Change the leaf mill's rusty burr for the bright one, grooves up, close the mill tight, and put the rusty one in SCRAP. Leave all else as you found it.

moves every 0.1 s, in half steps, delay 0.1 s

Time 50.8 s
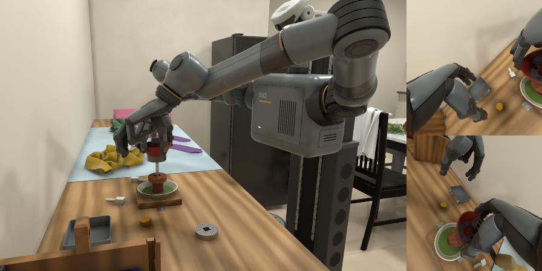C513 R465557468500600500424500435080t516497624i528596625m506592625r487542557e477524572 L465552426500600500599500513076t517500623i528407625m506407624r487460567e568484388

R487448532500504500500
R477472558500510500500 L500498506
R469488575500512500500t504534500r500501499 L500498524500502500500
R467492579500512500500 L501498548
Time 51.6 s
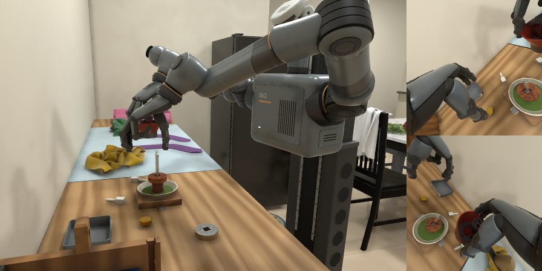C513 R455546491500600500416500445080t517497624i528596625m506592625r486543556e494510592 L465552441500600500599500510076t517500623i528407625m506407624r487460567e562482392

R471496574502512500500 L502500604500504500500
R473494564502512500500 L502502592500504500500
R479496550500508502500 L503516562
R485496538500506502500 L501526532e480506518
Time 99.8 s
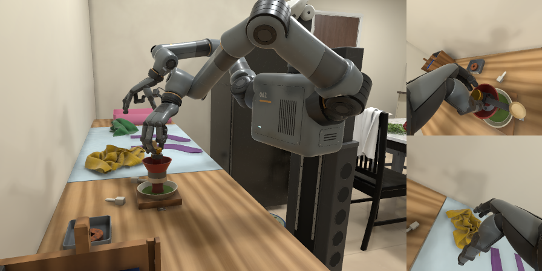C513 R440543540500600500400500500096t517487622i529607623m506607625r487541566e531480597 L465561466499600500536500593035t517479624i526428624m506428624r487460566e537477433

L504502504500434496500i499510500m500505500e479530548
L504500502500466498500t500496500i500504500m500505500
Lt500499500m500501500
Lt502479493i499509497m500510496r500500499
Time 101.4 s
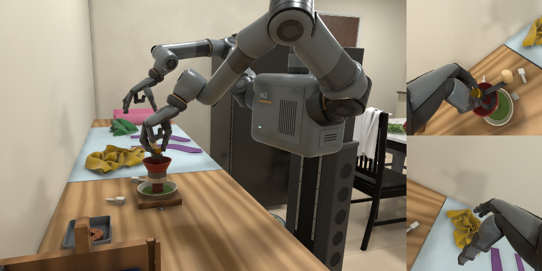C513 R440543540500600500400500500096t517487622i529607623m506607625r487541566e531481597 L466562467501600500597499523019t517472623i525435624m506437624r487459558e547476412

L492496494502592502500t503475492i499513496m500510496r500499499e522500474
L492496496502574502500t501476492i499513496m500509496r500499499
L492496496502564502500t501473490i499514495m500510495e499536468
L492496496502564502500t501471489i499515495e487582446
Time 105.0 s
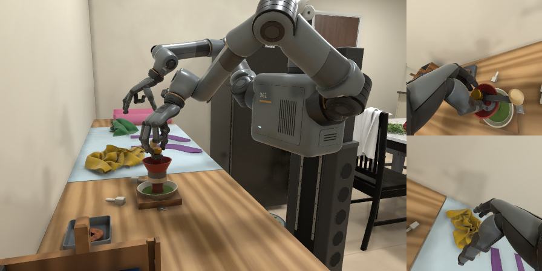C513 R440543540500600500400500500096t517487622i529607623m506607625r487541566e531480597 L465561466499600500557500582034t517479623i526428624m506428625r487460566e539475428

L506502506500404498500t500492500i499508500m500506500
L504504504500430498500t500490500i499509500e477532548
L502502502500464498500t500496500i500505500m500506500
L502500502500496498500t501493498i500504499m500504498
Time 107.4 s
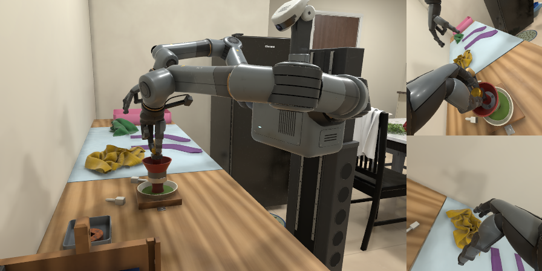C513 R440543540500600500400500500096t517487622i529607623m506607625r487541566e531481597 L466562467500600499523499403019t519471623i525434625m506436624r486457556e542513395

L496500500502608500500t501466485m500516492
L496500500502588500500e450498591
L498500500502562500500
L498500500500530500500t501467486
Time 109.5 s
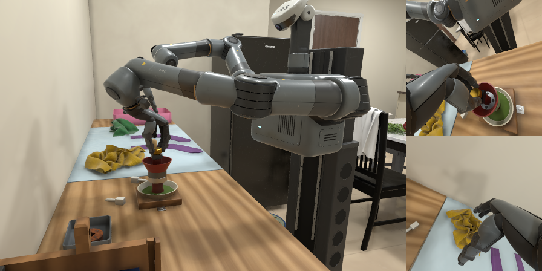C513 R440543540500600500400500500096t517487622i529607623m506607625r487541566e531480597 L466562467500600500438500421019t516471623i525434625m506435624r486457556e528517417

L494498498500422500500t500501500m500499500e537498425
L492498498498398500500t499502500i500499500m500499500
L494498496500386500500t500502500i500500499m500498499e570470407
L498498496502384500500t500504500i500499500m500496500e567448425
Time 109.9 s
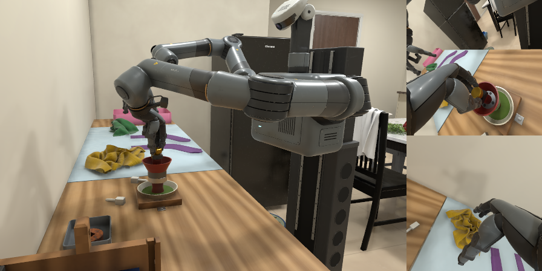C513 R440543540500600500400500500096t517487622i529607623m506607625r487541566e531480597 L465562467500600499486499401024t516473623i526430625m506434625r486457556e536517403

L502496498502396500500t500506500i500496499m500495499r500502504e559410457
L504496502502414502500m500496500r500501505e544378495
L502498502500424502500t501502501i500499500r500500507e536376519
L500500500500426500500r500501506
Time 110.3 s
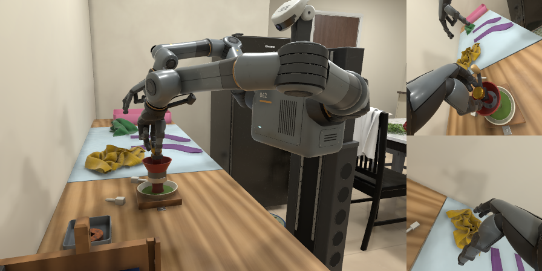C513 R440543539500600500400500500096t517487622i529607623m506607625r487541566e531480597 L465562466500600499557499418033t516478623i526427624m506429624r487459559e548499394

L500500498502430500500t501500500r500501505e517424534
L502500498502432500500
L504500500500428500500e500464530
L502500502500414500500r500500501
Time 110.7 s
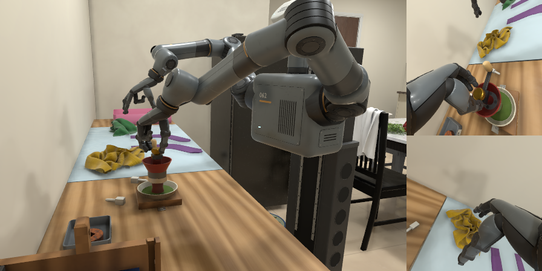C513 R440543539500600500400500500096t517487622i529607623m506607625r487541566e531481597 L465562466501600500591499458034t517478623i526428625m506428625r487460566e551482401

L500500502500400500500e473480550
L500500504502390500500
L502500504500384500500e457484585
L502500504500382500500
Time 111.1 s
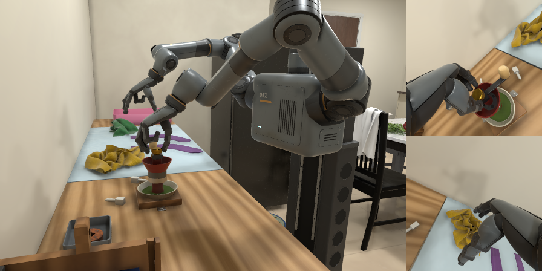C513 R440543539500600500400500500096t517487622i529607623m506607625r487541566e531480597 L466562466501600500596499527034t517479623i526428625m506428625r487460567e546477411

L502500504500382500500e454506599
L504502504500382498500
L504502504500384496500t500500501i500502500m500502500
L506502504500402496500i500505500m500505500e465536571
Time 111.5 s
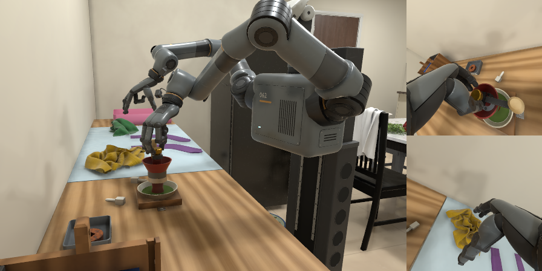C513 R440543540500600500400500500096t517487622i529607623m506607625r487541566e531481597 L465561466499600500542500591034t517479623i526428625m506428625r487460567e537478430

L506502504500424496500t500501500i499505500m500505500
L504502502500458498500i499505500m500505500
L502502502500490498500i499505500m500505500
L500500500500522500500t500495499i500502499m500502499
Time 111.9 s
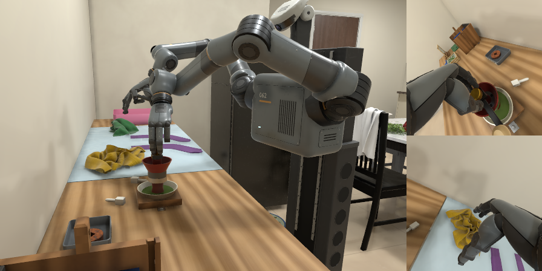C513 R440543540500600500400500500096t517487622i529607623m506607625r487541566e531480597 L466562466500600500487500599030t517480624i525433625m506433625r487460567e531485441

L500500500502548500500t502479495i499509497m500508496r500500498
L498498500502576500500t504462486i499517493m500516492r500500497e527464452
L498496500500602502500t506452475i498525489m500523488
R500500500 L498496498500614502500r500500497
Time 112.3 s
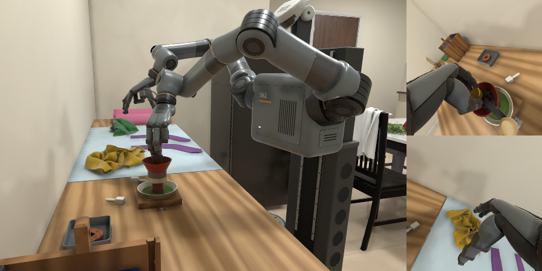C513 R440543539500600500400500500096t517487622i529607623m506607625r487541566e531480597 L466562466501600500520500598021t517473623i525435624m506436624r487460565e534481435

L496494496500616502500t508453475i498526489m500524487r500500497e546480407
L496494494500616502500t509454475r500500497
L496494494500618502500i498524490m500524488r500500497e550506403
L494494492500618502500t509456477i498523491m500522489r500500497
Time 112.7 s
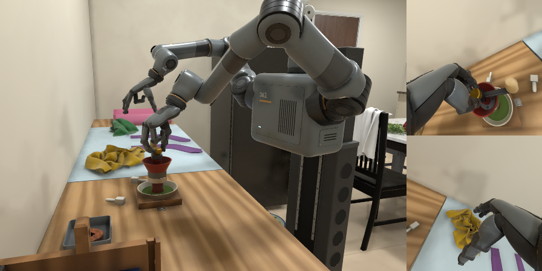C513 R440543540500600500400500500096t517487622i529607623m506607625r487541566e531480597 L466562467501600500587500550019t514473623i525437624m506437624r487460561e543477417

L494494492500616502500t509459480i498521492m500520490e539512437
L492494492502598502500t508462483i498519493m500518491r500499498e529500468
L492494494502576502500t506466486i499518493m500516492r500499498e514500484
L492494494500566502500t504469488i499517494m500514493e500524478
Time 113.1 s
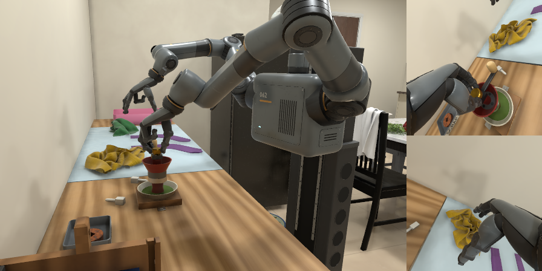C513 R440543540500600500400500500096t517487622i529607623m506607625r487541566e531480597 L466562467501600500595499470020t517473623i525436624m506437624r487459558e551478404

L490494496500564502500t503471489i499516494m500513494r500499499e491568456
L492494496502568500500t503472490i499515495e481614444
L492496494502574500500r500499499e473636454
L492496494502580500500t502469488i499517494m500514494e464626483
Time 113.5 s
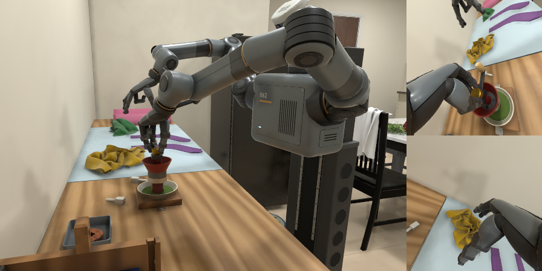C513 R440543540500600500400500500096t517487622i529607623m506607625r487541566e531481597 L466562467500600499569499428020t518473623i525436625m506437624r487458557e549492396

L492496494502592500500t502466486i498519493m500515493e454594519
L494498496502604500500t501465485i498521492e443568549
L498498498502612498500t502465485i498526491m500517492
L500500500502614498500t502466486
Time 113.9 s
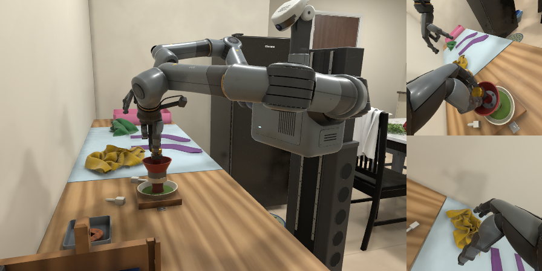C513 R440543540500600500400500500096t517487622i529607623m506607625r487541566e531480597 L465562467499600499508499400018t518471622i525433625m506439624r486457556e540513398

L502500500500596498500t503468486i498527490e442510597
L504500498500570498500t502476492i498520494m500512495
L504500498500536498500t501491498i499507499m500504499
L502500496500504498500t501500500i500499500m500499500
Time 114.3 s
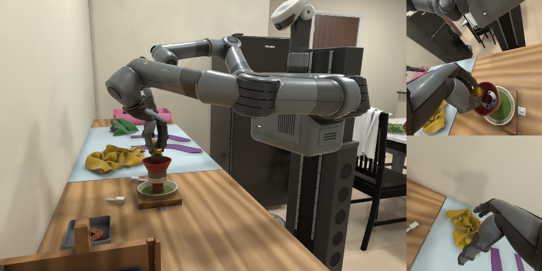C513 R439543540500600500400500500096t517487622i529607623m506607625r487541566e530480597 L465562467499600500443500418018t517470623i525433626m506439624r486457556e529517416

L502500494498472498500t501500500i500498500m500498500
L500500494498446500500t501501499i500498499m500498499e527496442
L500500496500418500500t501502499i500498499m500499499
L500498496500394498500t500505500i500496500m500494500r500501502e560478407
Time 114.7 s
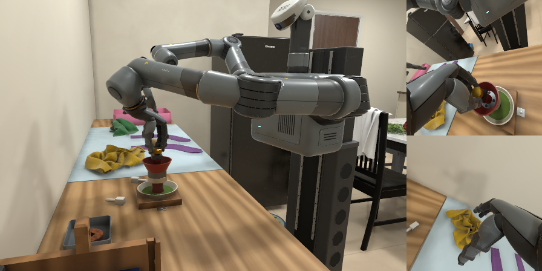C513 R440543540500600500400500500096t517487622i529607623m506607625r487541566e530480597 L465562467499600499456499410023t517472623i526429626m506435625r486457556e531516411

L500496496502384498500t500506501i500497499m500492500r500501505
L502498498502386500500t499504501i500498499m500493500r500502508e567434435
L502498502502400500500i500501499m500497500
L502498504502414500500i500502500r500501505e540400497
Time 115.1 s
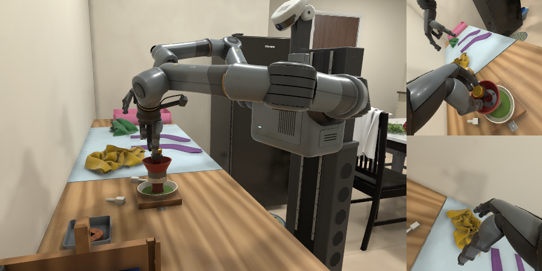C513 R440543539500600500400500500096t517487622i529607623m506607625r487541566e530480597 L465562466500600498533499406034t517478623i526426625m506428624r487459561e544508395

L502500506502422500500r500500503e529374530
L502500502502428500500e523378548
L502500500502432500500r500500501e515422540
L502500498500432500500e506466522
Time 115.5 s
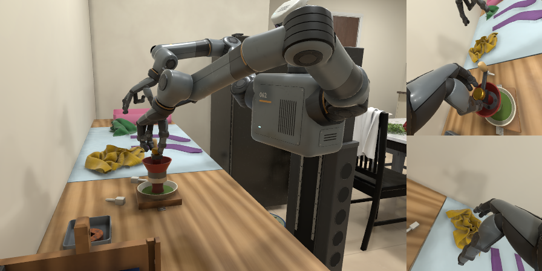C513 R440543540500600500400500500096t517487622i529607623m506607625r487541566e530480597 L465562466500600500580499441034t517478623i526428625m506427624r487460566e550485399

L502500498500426500500
L500500500502408500500
L500500504502394500500e467484555
L502498506500386500500
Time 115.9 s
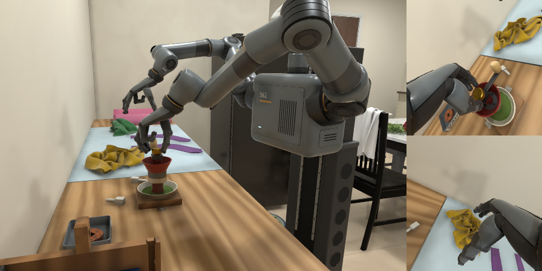C513 R440543539500600500400500500096t517487622i529607623m506607625r487541566e531480597 L466562466501600500600499494034t517478623i526428625m506427624r487460566e549480404

L502500504498382500500e454486593
L502502504500382500500
L502502504500382498500e452512597
L504502502500382496500
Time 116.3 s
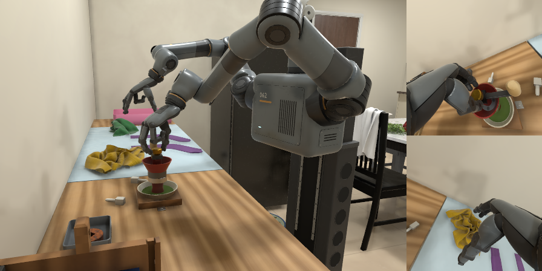C513 R440543540500600500400500500096t517487622i529607623m506607625r487541566e531481597 L466562466499600500570500571034t516479623i526428625m506427624r487460566e540477422

L504502504500388496500t501500500i500504500m500503500
L504502506500408498500i499509500m500509500e471534566
L504502504500436498500t500499500i499506500m500506500
L504500502500468498500t501483497i500506498m500506498r500500499
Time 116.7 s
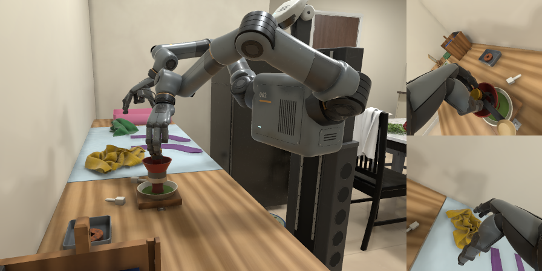C513 R440543540500600500400500500096t517487622i529607623m506607625r487541566e531480597 L466562466499600500499500600031t517479623i525432625m506431624r487460566e532484438

Lt503464488i499514495m500512494r500500497
Lt506453476i498522490m500520489
Lt506454475i498524490m500521489r500500497
L502498498500506500500t506454474i498526489m500523488r500500497
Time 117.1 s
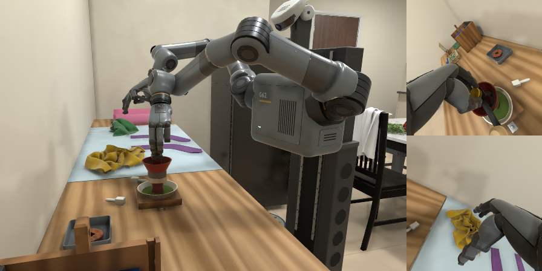C513 R439543540500600500400500500096t517487622i529607623m506607625r487541566e531480597 L466562467500600500485500599020t517471623i525434624m506435623r487460564e531486441

L504498498500518500500r500500497
L504498498500536500500t507454474i498526489r500500497
L502498498500554500500r500500497
L502498496500566500500
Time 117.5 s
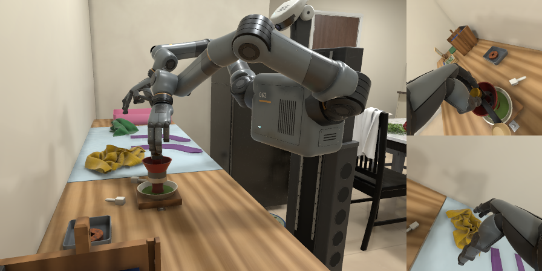C513 R439543540500600500400500500096t517487622i529607623m506607625r487541566e531480597 L466562467500600500498500600019t516471623i525435624m506434623r487460560e532484439

L502498496500572500500e527470452
L500496496500574500500r500499498
L500496494500572500500
L498496494500572502500
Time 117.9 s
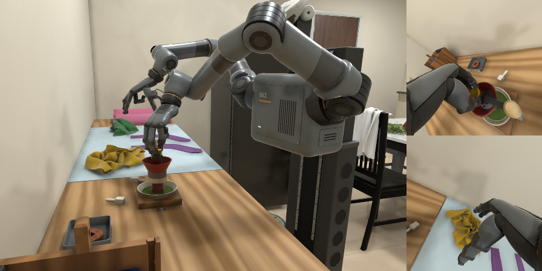C513 R440543540500600500400500500096t517487622i529607623m506607625r487541566e531480597 L466562467500600500546500589019t515471623i525435624m506434623r487459558e537479430

L498496494500572502500t510453473r500498499e533488441
L498496492500572502500
L496494492500572502500
L494494492500572502500e531506441
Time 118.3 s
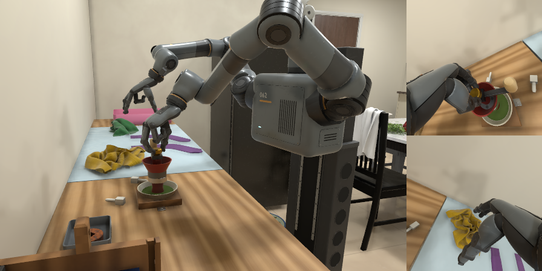C513 R440543540500600500400500500096t517487622i529607623m506607625r487541566e531480597 L466562467500600500584500554019t515471623i525436624m506435623r486457556e543477417

L494494492498572502500e531508447
L492494492498572502500e527512450
L492494492500574502500e525512456
L492494492500574502500e523508466
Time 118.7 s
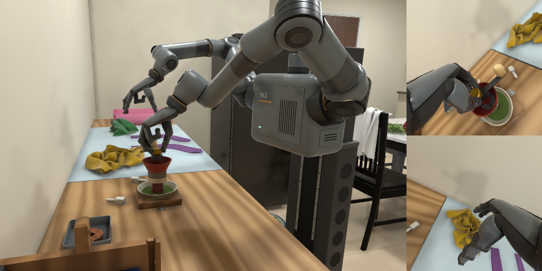C513 R440543540500600500400500500096t517487622i529607623m506607625r487541566e531480597 L467562467501600500600499504019t516472623i525436624m506435623r486457556e548479406

L490494492500572502500e516508476
L490494494500570502500
L490494494500570504500e499544468
L490494494502570504500e491572458
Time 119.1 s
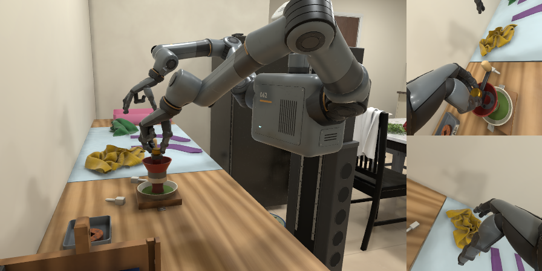C513 R440543540500600500400500500096t517487622i529607623m506607625r487541566e531480597 L467562467502600499588498453019t517472623i525435624m506435623r486457556e551481401

L490494494502570502500
L490494494502570502500
L490494496502572502500m500522490
L492494496502572502500
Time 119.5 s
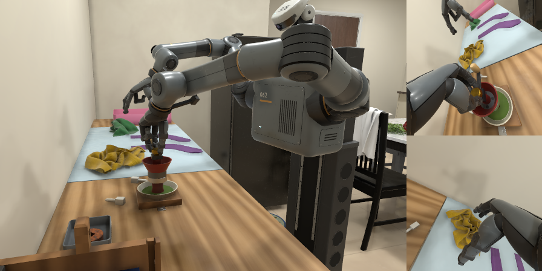C513 R440543539500600500400500500096t517487622i529607623m506607625r487541566e531480597 L466562467501600499554499416019t519471623i525434624m506436623r486457556e547497395

L492494498502574504500e462554525
L500500500500482500500e508484496
Lt501454473i498529488
Lm500517491
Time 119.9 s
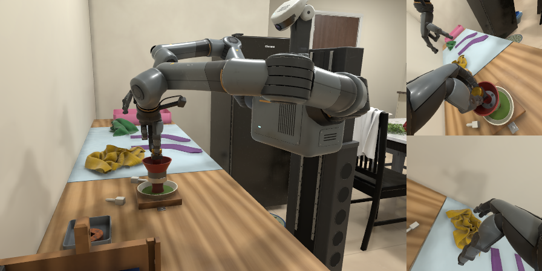C513 R439543539500600500400500500096t517487622i529607623m506607625r487541566e531480597 L465563466502600499529498404018t519470623i525433624m506439623r486457556e543505396

hold
L502500502
L502500502500504500500t511458477i498528489m500517491
L504500502500512500500t512459478i498527489m500516491
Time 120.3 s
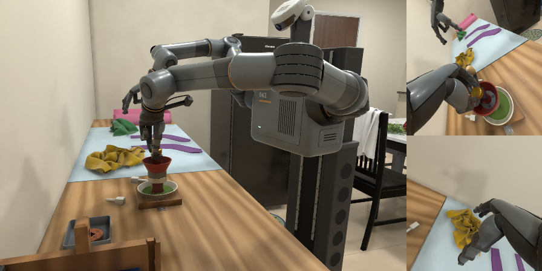C513 R439543539500600500400500500096t517487622i529607623m506607625r487541566e530480597 L466563466501600500539499408017t513469622i525433625m506438624r486457556e545503395

L504500502500522500500t512460479
L504500502500526498500t511461480i498527489m500515492
L504500502498524498500
L506500502500524500500
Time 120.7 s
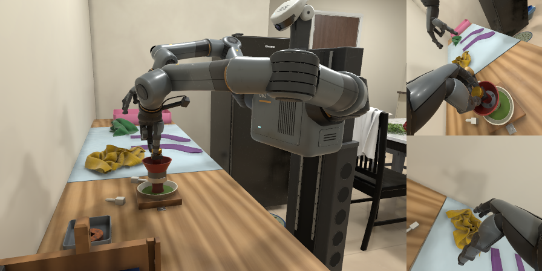C513 R439543539500600500400500500096t517487622i529607623m506607625r487541566e531480597 L465563466501600500527499404017t516469622i525433625m506439623r486457556e543506396

L508500502500526500500t508459478i498528488
L508500502500526500500
L508500502500524500500t506457476i497530487m500515492
L510500502500516500500
